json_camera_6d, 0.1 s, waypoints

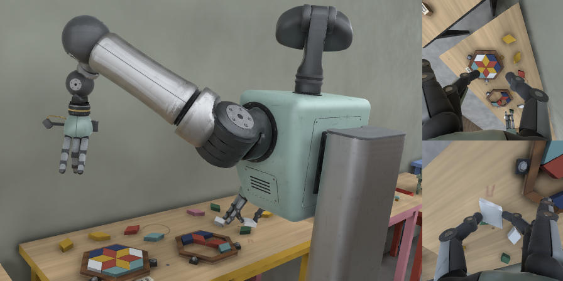R 138 287 1498, -9 97 21, -96 -3 -29, 34, tips 0 -28 144, 23 88 141, 0 24 146, -23 83 144. L -387 69 1181, -9 98 20, -15 -21 97, 47, tips 0 34 145, 23 -103 129, 0 -31 147, -23 -103 129. Base. Camera 646, 10 -97 -20
{"right": {"position": [0.138, 0.287, 1.498], "rotation": [0.281, 0.231, -0.932, -0.955, -0.026, -0.294], "gripper": 0.034, "thumb": [0.000, -0.028, 0.144], "index": [0.023, 0.088, 0.141], "middle": [0.000, 0.024, 0.146], "ring": [-0.023, 0.083, 0.144]}, "left": {"position": [-0.387, 0.069, 1.181], "rotation": [-0.985, -0.060, -0.164, -0.148, -0.212, 0.966], "gripper": 0.047, "thumb": [0.000, 0.034, 0.145], "index": [0.023, -0.103, 0.129], "middle": [0.000, -0.031, 0.147], "ring": [-0.023, -0.103, 0.129]}, "base": [0.000, 0.000, 0.000]}

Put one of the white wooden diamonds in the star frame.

{"right": {"position": [0.078, 0.290, 1.456], "rotation": [0.292, 0.228, -0.929, -0.952, -0.026, -0.306], "gripper": 0.020, "thumb": [0.000, -0.021, 0.143], "index": [0.023, 0.090, 0.140], "middle": [0.000, 0.015, 0.143], "ring": [-0.023, 0.088, 0.140]}, "left": {"position": [-0.387, 0.069, 1.181], "rotation": [-0.985, -0.060, -0.164, -0.148, -0.212, 0.966], "gripper": 0.048, "thumb": [0.000, 0.033, 0.145], "index": [0.023, -0.103, 0.129], "middle": [0.000, -0.031, 0.147], "ring": [-0.023, -0.103, 0.129]}, "base": [0.000, 0.001, 0.000]}
